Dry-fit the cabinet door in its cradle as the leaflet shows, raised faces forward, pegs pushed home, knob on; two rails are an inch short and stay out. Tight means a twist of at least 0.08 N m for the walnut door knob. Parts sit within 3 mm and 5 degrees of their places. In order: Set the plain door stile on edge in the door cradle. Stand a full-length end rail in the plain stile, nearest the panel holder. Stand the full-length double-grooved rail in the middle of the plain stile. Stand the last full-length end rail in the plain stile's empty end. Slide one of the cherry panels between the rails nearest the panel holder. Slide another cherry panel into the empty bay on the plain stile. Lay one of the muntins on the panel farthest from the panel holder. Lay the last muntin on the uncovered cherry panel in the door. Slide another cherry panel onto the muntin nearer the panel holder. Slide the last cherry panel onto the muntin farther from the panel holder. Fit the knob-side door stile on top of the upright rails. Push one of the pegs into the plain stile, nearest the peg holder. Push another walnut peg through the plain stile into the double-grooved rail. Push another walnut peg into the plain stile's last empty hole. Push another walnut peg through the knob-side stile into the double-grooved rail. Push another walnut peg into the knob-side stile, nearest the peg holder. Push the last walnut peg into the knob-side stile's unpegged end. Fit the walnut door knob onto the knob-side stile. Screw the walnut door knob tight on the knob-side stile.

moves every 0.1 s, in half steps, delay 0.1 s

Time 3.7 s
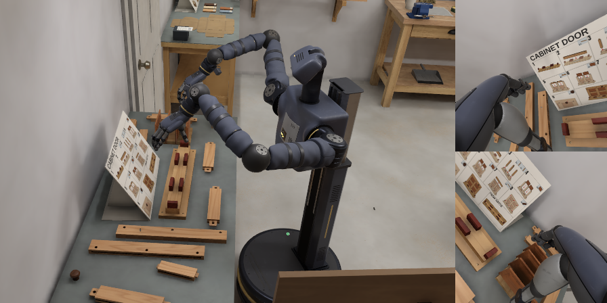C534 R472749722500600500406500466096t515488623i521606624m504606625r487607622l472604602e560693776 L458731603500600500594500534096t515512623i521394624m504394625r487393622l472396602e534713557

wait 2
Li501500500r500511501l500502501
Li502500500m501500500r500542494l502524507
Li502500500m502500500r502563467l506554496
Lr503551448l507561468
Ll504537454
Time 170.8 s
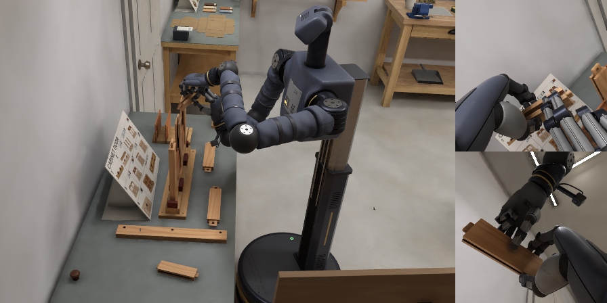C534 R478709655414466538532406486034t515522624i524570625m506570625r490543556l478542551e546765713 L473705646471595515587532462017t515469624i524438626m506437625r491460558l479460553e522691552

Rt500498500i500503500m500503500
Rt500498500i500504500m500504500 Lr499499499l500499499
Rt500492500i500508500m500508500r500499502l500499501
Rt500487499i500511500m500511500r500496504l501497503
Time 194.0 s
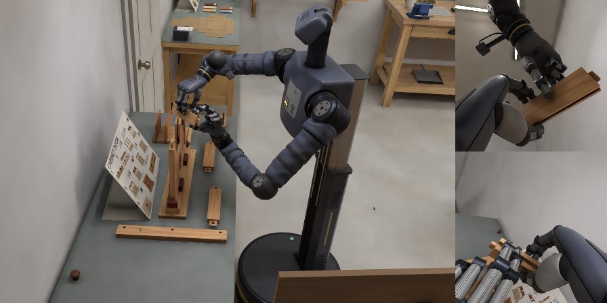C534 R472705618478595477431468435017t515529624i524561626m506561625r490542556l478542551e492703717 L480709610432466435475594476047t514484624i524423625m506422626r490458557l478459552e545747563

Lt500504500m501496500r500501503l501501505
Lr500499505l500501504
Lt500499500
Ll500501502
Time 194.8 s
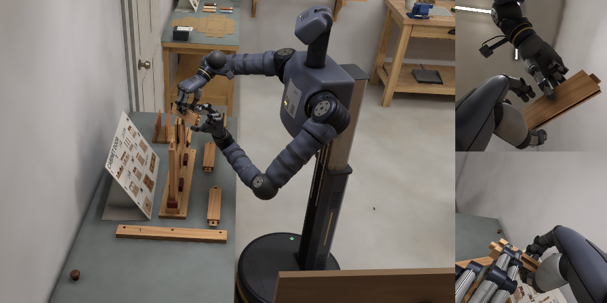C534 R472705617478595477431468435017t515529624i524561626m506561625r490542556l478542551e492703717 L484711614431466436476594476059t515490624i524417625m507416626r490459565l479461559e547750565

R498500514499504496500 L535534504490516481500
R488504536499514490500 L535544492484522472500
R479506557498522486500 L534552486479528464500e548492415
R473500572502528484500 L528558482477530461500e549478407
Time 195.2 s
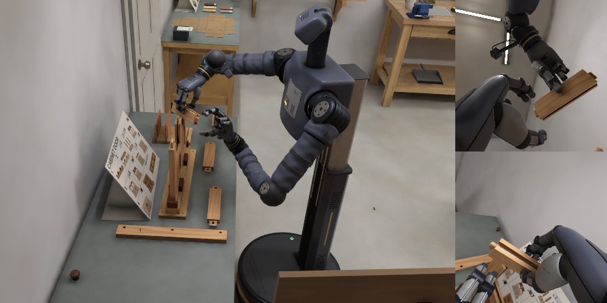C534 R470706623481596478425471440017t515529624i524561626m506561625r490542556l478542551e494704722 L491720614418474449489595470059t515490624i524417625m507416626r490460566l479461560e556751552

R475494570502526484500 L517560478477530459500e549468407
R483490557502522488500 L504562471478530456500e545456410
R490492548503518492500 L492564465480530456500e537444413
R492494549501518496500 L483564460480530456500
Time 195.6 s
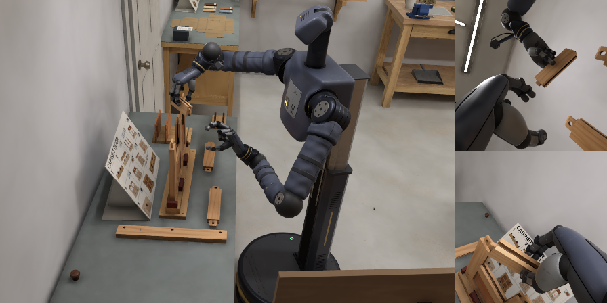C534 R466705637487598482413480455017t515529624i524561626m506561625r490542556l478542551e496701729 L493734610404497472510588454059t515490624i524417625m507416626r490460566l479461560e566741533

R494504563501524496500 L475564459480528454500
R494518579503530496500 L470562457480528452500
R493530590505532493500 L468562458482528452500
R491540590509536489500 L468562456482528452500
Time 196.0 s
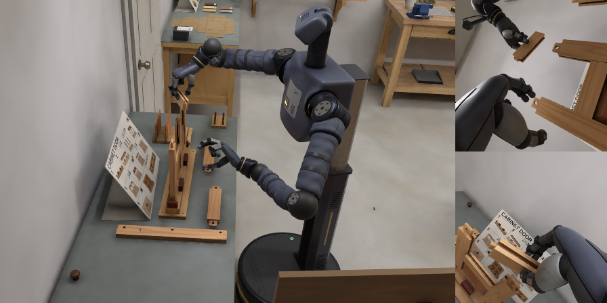C534 R464707652488598486405484472017t515529624i524561626m506561625r490542556l478542551e501702739 L487750601405529492527573438059t515490624i524417625m507416626r490460566l479461560e572726518

R490546584512536484500e523498535 L475556459484526456500e508434467
R489544574514534482500e517496526 L483546464487522463500e503448477
R491542556512528484500e512500515 L489536473490518471500e500464486
R494542533509516489500t503518494m499492497r500501500 L494528483493514479500
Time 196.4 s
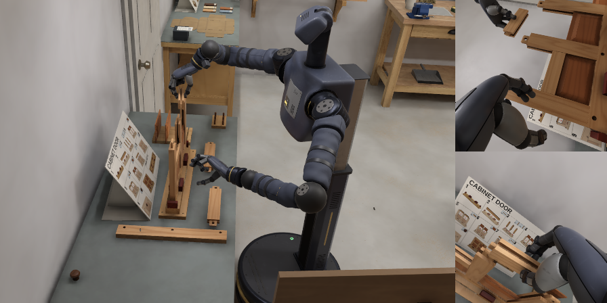C534 R462717670497600497400497497017t515529624i524561626m506561625r490542556l478542551e505702745 L483762593417556503535556425059t515490624i524417625m507416626r490460566l479461560e573715513

R498530516505508495500 L495516489494510487500
R501512504
L500500498500500498500
hold
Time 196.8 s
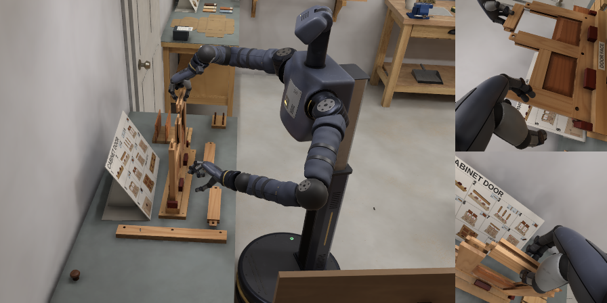C534 R461722674500600500400500503017t516529624i524561626m506561625r490543556l478542551e506703746 L482766592422563506535551421059t515490624i524417625m507416626r490460566l479461560e573713513

R500500500
R500504502496498501500
R498508502490494501500
R498512502490494503500
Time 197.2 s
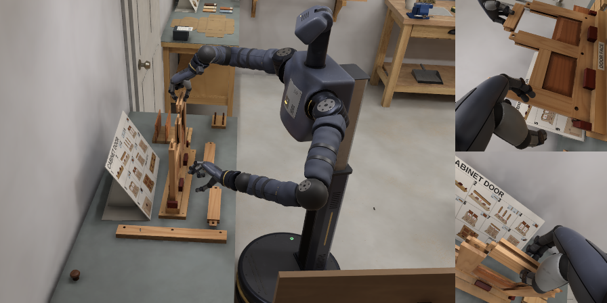C534 R461723673500600498400500502017t516529624i524561626m506561625r490543556l478542551e508704748 L482766591423563506536551422059t515490624i524417625m507416626r490460566l479461560e573713513

R500516502
R502514500
hold
hold
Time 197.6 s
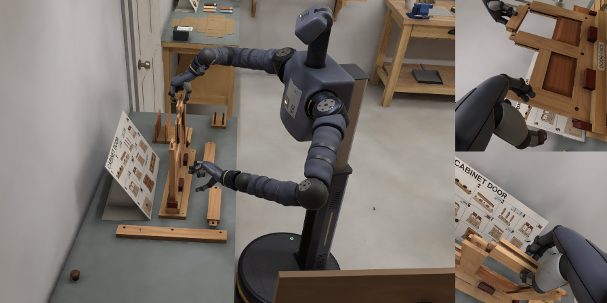C534 R461726674498600495400498500017t516529624i524561626m506561625r490543556l478542551e509705750 L482766592423563506535551422059t515490624i524417625m507416626r490460566l479461560e573713513

hold
hold
hold
hold
R500500500
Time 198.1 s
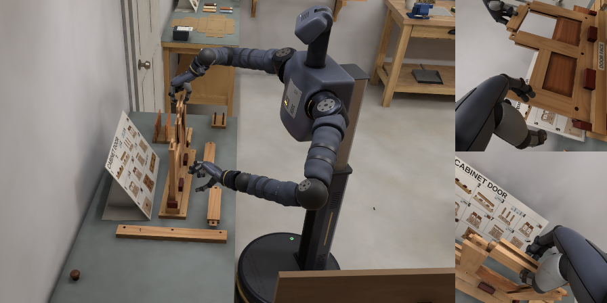C534 R461726674498600495400498500017t516529624i524561626m506561625r490543556l478542551e509705750 L482766592423563506535551422059t515490624i524417625m507416626r490460566l479461560e573713513

R498504500
R498508500
R500508502500502498500
R500506502
R500504502502500500500
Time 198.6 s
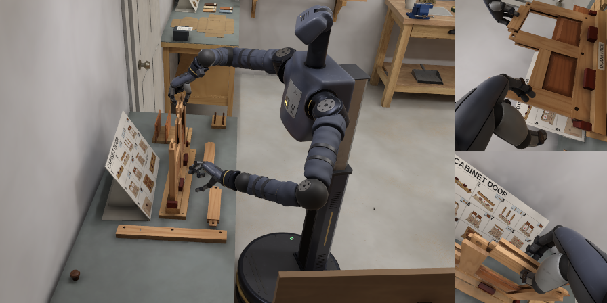C534 R461728674499600495400499501017t516529624i524561626m506561625r490543556l478542551e510706750 L482766592423563506535551422059t515490624i524417625m507416626r490460566l479461560e573713513

R500504502
R500504500506500501500
R502504498508500501500
R501504496506500499500
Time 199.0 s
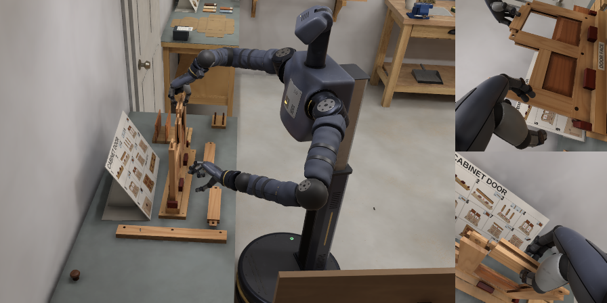C534 R461729674499600498400499500017t516529624i524561626m506561625r490543556l478542551e509706749 L482766592423563506535551422059t515490624i524417625m507416626r490460566l479461560e573713513

R499506496
R500508498
R502510500
R502510500
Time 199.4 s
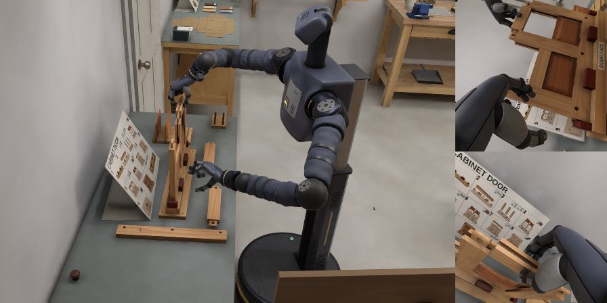C534 R461730674499600500400499500017t516529624i524561626m506561625r490543556l478542551e508707748 L482766591423563506535551422059t515490624i524417625m507416626r490460566l479461560e573713513

R500508500
hold
hold
hold
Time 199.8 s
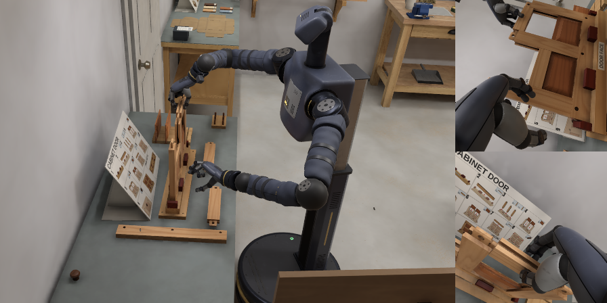C534 R461732674499600500400499500017t516529624i524561626m506561625r490543556l478542551e509707748 L482766591423563506535551422059t515490624i524417625m507416626r490460566l479461560e573713513

R502522500
R502546500498498502500
R500558500
R500560500
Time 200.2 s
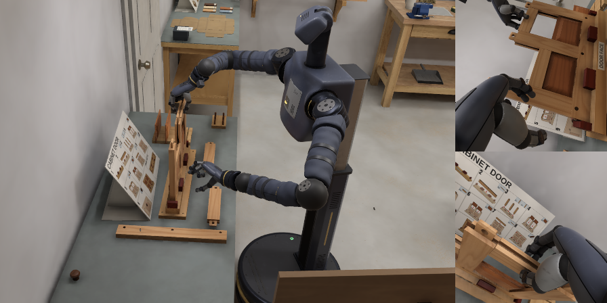C534 R461740673498600499400498499017t516529624i524561626m506561625r490543556l478542551e511711750 L482766592423563506535551422059t515490624i524417625m507416626r490460566l479461560e573713513

R500560500
R502556500
R502550500
R500544500e506510501
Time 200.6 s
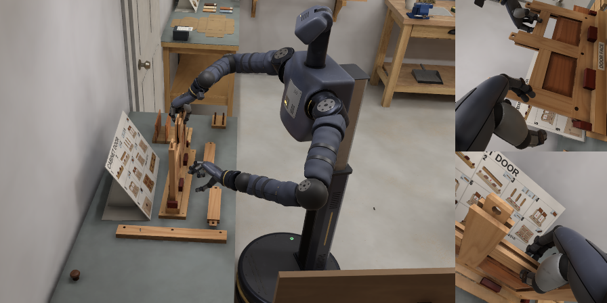C534 R461753673498600499400498499017t516529624i524561626m506561625r490543556l478542551e514715750 L482766591423563506535551422059t515490624i524417625m507416626r490460566l479461560e573713513

R500534500e504506501
R500524500e504508499
R500518500e504508499
R500514500e502504500
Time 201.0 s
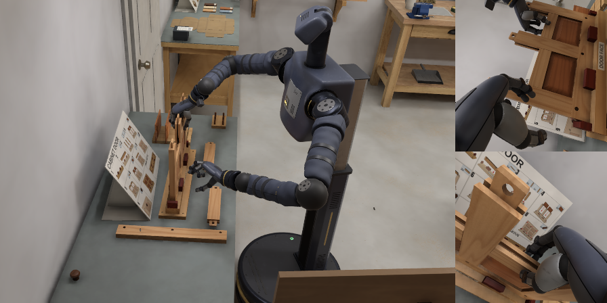C534 R461759673498600499400498500017t516529624i524561626m506561625r490543556l478542551e515717750 L482766592423563506535551422059t515490624i524417625m507416626r490460566l479461560e573713513

R500510500
R500508500
hold
R502502500
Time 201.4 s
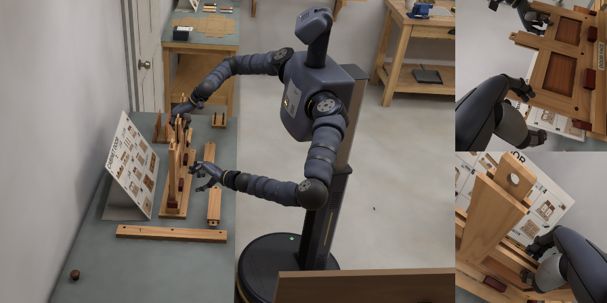C534 R461760673498600499400498500017t516529624i524561626m506561625r490543556l478542551e515717750 L482766592423563506535551422059t515490624i524417625m507416626r490460566l479461560e573713513

hold
R500502500
Rt501514496i499491497m500495498 L500502498500502498500
Rt500505499i500497499m500498499 L495514491497508490500
Rt500499500i500501500m500501500 L487526479492514481500
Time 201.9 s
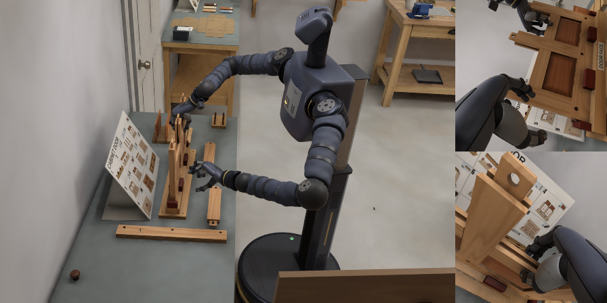C534 R461761673498600499400498500017t516529624i524561626m506561625r490543556l478542551e515718750 L482766591424564507535550421059t515490624i524417625m507416626r490460566l479461560e573712512

Rt500498500i500502500m500502500 L484538470487522473500
R500498500t500497500i499503500m500503500 L481546464484526466500
R500472500t500496500i500504500m500504500 L481552458483528462500
R498442500t500491500i500512500m500511500r500498503l501498502 L479552458483528462500
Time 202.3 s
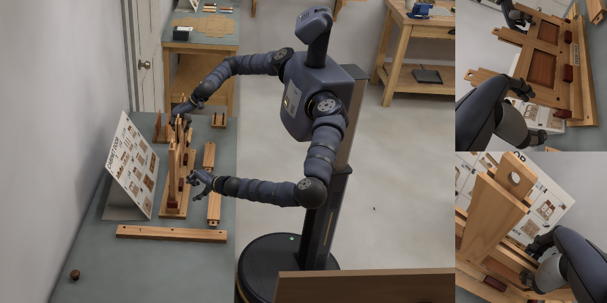C534 R461760673499600499400499500023t515526624i523564626m506564625r490543556l478542551e515717751 L479776584441580511530534411059t515490624i524417625m507416626r490460566l479461560e570713514

R500416500t500494500r500497504l500499503 L481556460483528460500
R500400500i500507499r500499505l501498506 L477552461483528460500
R497396504r500500503e479458497 L479554460483528460500
R492400513496500499500r500500502l500500503e489456505 L479554462483528462500
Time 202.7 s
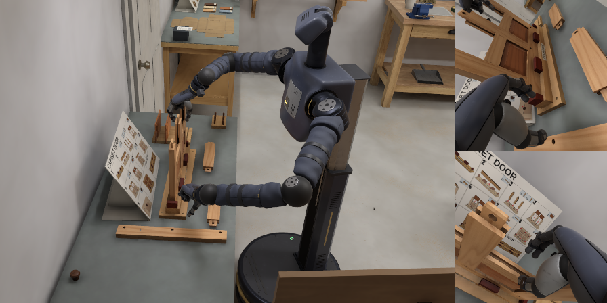C534 R461741673498600499400498500040t515519624i524574625m506574625r490541561l478540556e511710750 L476789575470595510517515403059t515490624i524417625m507416626r490460566l479461560e556715521

R478414535490500499500r500500502l500500502 L482548466484526466500
R470432550484498500500r500500502l500500502 L485540474486522471500
R481460539488498502500r500500502 L492522485492512483500
R494486515r500500502
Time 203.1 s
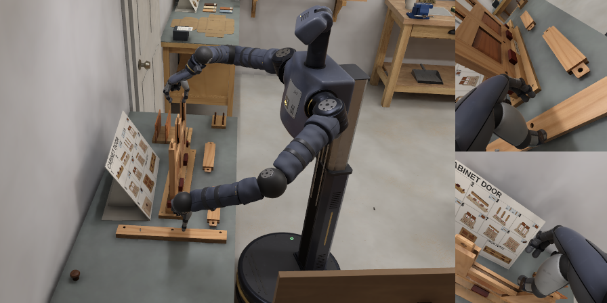C534 R456724681498600491400498499040t515519624i524575625m506574625r490541563l478539559e514703755 L473799569494600504501504400059t515490624i524417625m507416626r490460566l479461560e542718534

Rr500500502
R501500496500500500500
hold
R497500506498500500500t500504500i500497500m500496500 L498502500498500500500
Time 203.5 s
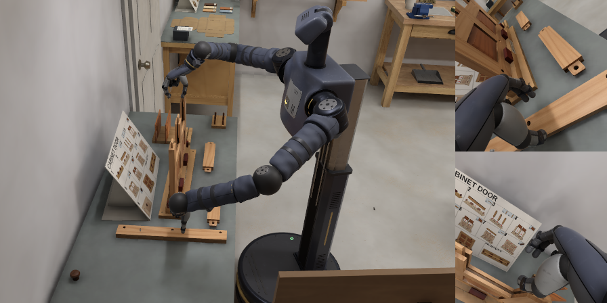C534 R456723681498599490400498499040t515519624i524575625m506574625r490541565l478539559e515703756 L473799568495600503501503400059t515490624i524417625m507416626r490460566l479461560e542718534

R480492533492500497500t500505500i500496500m500495500 L496508497495504495500
R465484557485502496500i500496500 L495514493493508491500
R463490557486502498500t500501500i500500501m500499500 L495510495
R470504546490502497500t500506499i500498500m500497499r500500499l501500499
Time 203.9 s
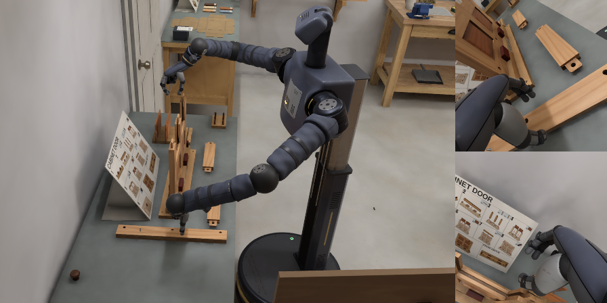C534 R451721689500599483400500500032t515524624i524571625m506569625r490541566l478539559e520702761 L472801567499600499497499400059t515490624i524417625m507416626r490460566l479461560e538718538

R471516544493502495500t500501500i500499500m500499500r500499500l501500500 L502500498500500498500
R470528550495502493500t500507499i499496499m500496499r500500499l500500499
R467542561497502492500t499498501i500499500m500501501r500500501l500500501
R468554569501502490500r500500501
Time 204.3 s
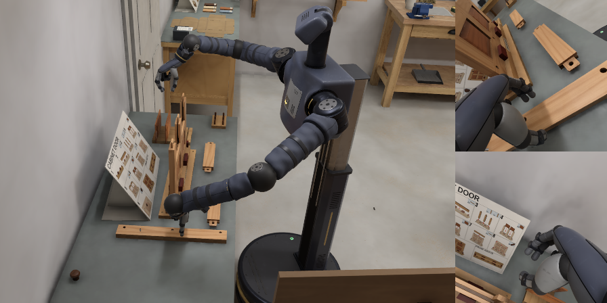C534 R444725699504597478400505501025t515528624i523569625m506567625r490540565l479539559e524702764 L472801566500600499497499400059t515490624i524417625m507416626r490460566l479461560e538718539

R478550561503500492500
R488540550505498495500t500498500
R495532543508498497500
R499532540508498499500
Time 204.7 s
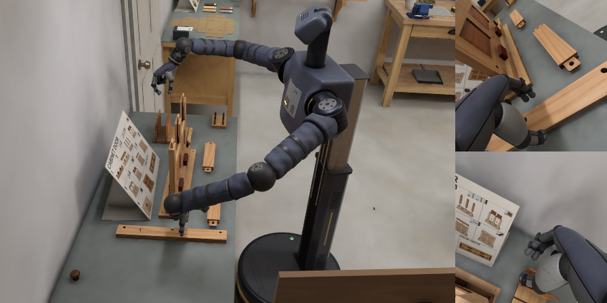C534 R440736712510598481401510500030t515525625i524569625m506569626r490540566l479539560e526703765 L472801566500600499497499400059t515490624i524417625m507416626r490460566l479461560e538718539

R500546548510498501500
R502564560510500503500
R504578564511500505500
R504586562513500506500
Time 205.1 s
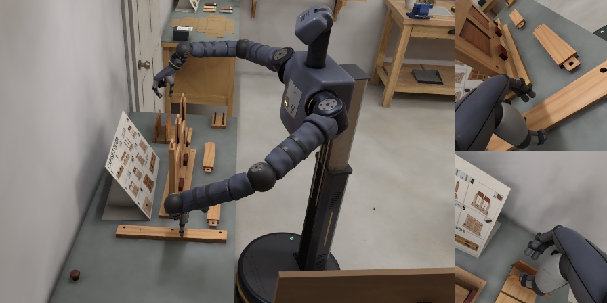C534 R440748724509599488400509500030t515524624i524569625m506569626r490540566l479539560e532702768 L472801566500600499497499400059t515490624i524417625m507416626r490460566l479461560e538718539

R501590554513502508500e519502510
R500594546511502509500e511504505 L500500500
R499590540509502509500
R499580536507502509500
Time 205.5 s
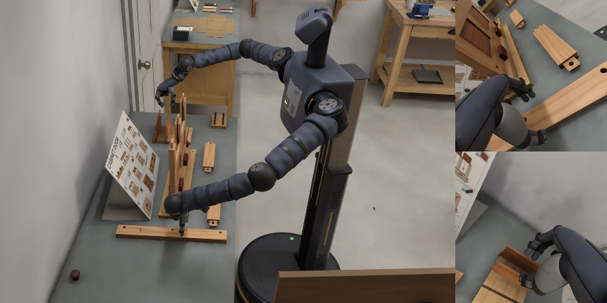C534 R439768736504600496400504501030t515524624i524569625m506569626r490540566l479539560e535704770 L472801566500600499497499400059t515490624i524417625m507416626r490460566l479461560e538718539

R500560528505502507500
R501542520504502503500
R501520510
R500504502
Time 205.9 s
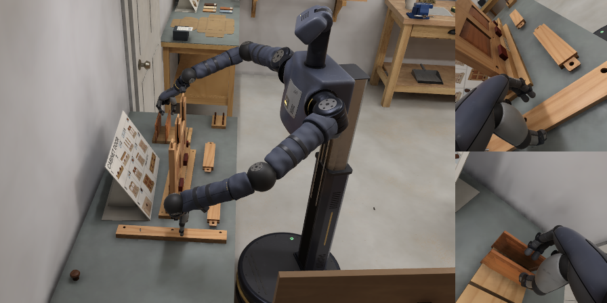C534 R439780742500600500400500503030t515524624i524569625m506569626r490540566l479539560e535707769 L472801567500600499497499400059t515490624i524417625m507416626r490460566l479461560e537718539

R500498500500500502500
hold
hold
R500520500
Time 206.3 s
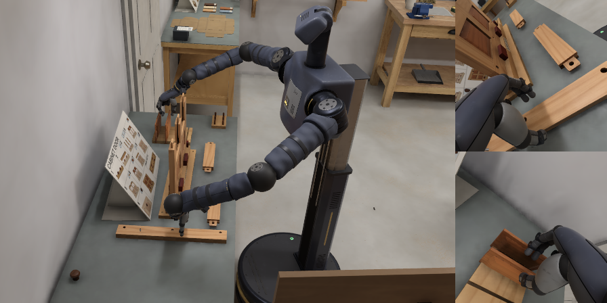C534 R439780742499600500400499503030t515524624i524569625m506569626r490540566l479539560e535707769 L472801566500600499497499400059t515490624i524417625m507416626r490460566l479461560e537718539

R500538500
R500538500
R498526500
R500514502
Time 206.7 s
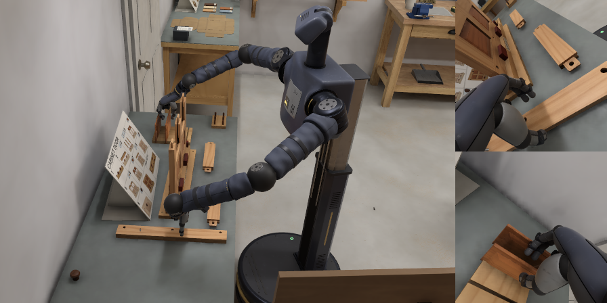C534 R439787742499600500400499503030t515524624i524569625m506569626r490540566l479539560e534710768 L472801566500600499497499400059t515490624i524417625m507416626r490460566l479461560e537718539

hold
hold
hold
Rt500506500i500495500m500494500
hold
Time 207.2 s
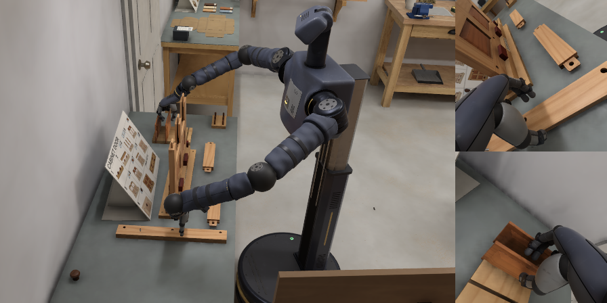C534 R439788742499600500400499503030t515524624i524569625m506569626r490540566l479539560e534710768 L472801566500600499497499400059t515490624i524417625m507416626r490460566l479461560e537718539

Ri500495500m500494500
Rt500505500i500495500m500494500
Rt500504500i500495500m500494500
Rt500505500i500495500m500494500
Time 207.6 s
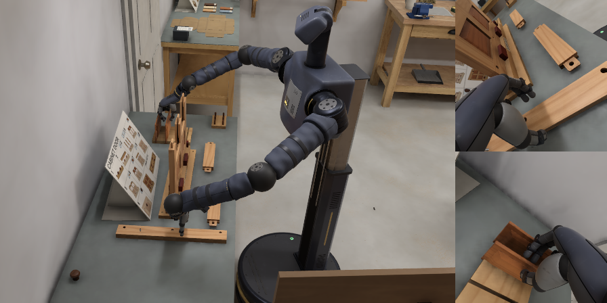C534 R439788742499600500400499503015t515531625i524562625m506560626r490540566l479539560e534710768 L472801566500600499497499400059t515490624i524417625m507416626r490460566l479461560e537718539

Rt500505500i500495500m500494500
Rt500505500i500495500m500494500
Rt500505500i500495500m500494499
Rt500500499i500494500m500499499
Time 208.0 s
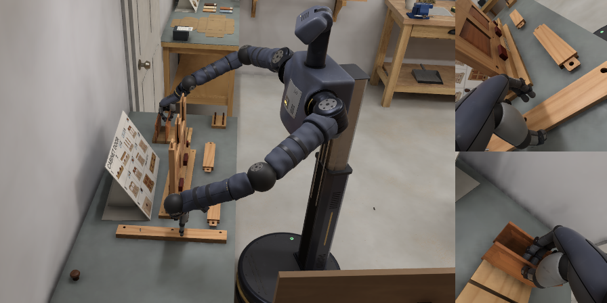C534 R439788742499600500400499503005t515536625i524556626m506554627r490540566l479539560e534710768 L472801566500600499497499400059t515490624i524417625m507416626r490460566l479461560e537718539

Rt500505498i500498499m500496498
Rt501513495i499496497m500493496r500500498l500500498
Rt502521493i498493496m499489495r500500497
Rt503523491i497491496m499488494l501500497
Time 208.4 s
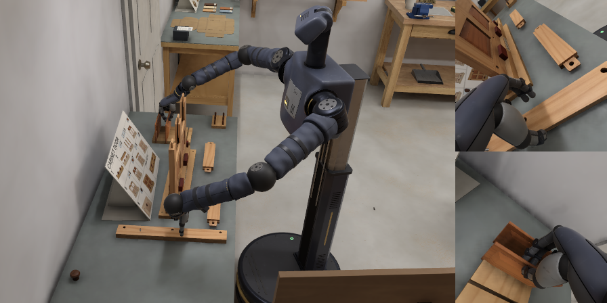C534 R439788742499600500400499503002t515537624i524554625m507554626r490540565l479539559e534710768 L472801566500600499497499400059t515490624i524417625m507416626r490460566l479461560e537718539

Rr500500497
Rt502521492r500500497l501501498
Rl501500498
Rr500500497l500500498
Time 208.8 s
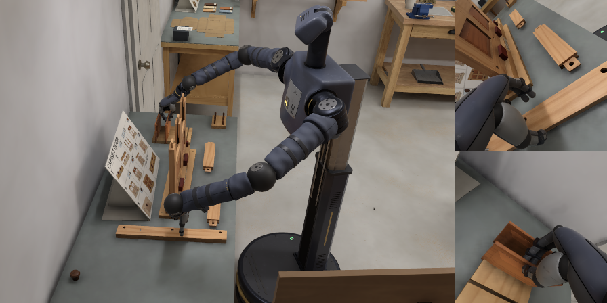C534 R439788742499600500400499503001t515538624i523554625m507554626r490540561l479540555e534710768 L472801566500600499497499400059t515490624i524417625m507416626r490460566l479461560e537718539

hold
R500484498r500501497l500500498
R500456498
R500430488494498499500r500501498l500501498
R502420469485496496500
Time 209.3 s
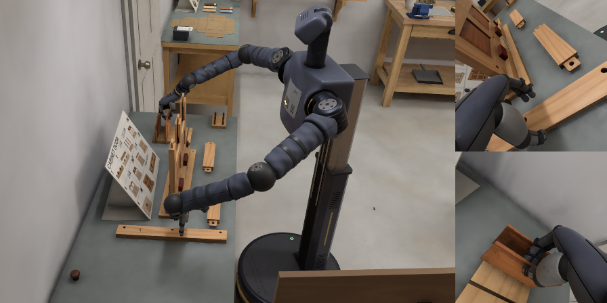C534 R439782742499600500400499503001t515538624i523554625m507554626r490541558l479540553e535707769 L472801566500600499497499400059t515490624i524417625m507416626r490460566l479461560e537718539

R502416455477494493500
R501414447473492491500r500501499l500501499
R501412441473492491500
R498410440471490492500
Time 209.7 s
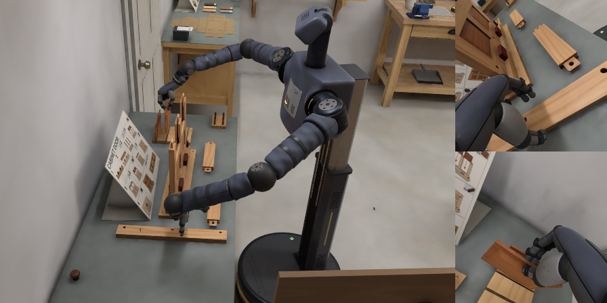C534 R439763731505598482400504497001t515538624i523554625m507553626r490542557l478541552e535702770 L472801566500600499497499400059t515490624i524417625m507416626r490460566l479461560e537718539

R496410438471488492500r499501499
R494412436473486491500
R492414435475486493500
R490416435477486493500
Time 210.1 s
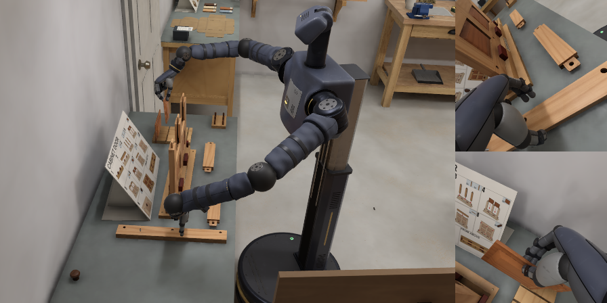C534 R439743716513592463401509487001t515538624i523554625m507553626r490542556l478542551e530703767 L472801566500600499497499400059t515490624i524417625m507416626r490460566l479461560e537718539

R491416433479488495500e459500475
R493418430483490496500e461494475
R497416430490494497500
R501416429
